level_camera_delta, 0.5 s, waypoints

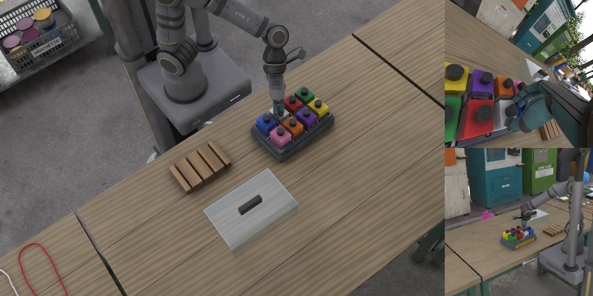R 48 1179 839, 0 100 0, -9 0 -100, 32, tips 13 17 105, 20 61 105, 5 62 105. Base. Camera 1285, -9 85 51, 99 10 0

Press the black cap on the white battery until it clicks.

R500476500500500500501t500500500i500499500m500500500 B500500500
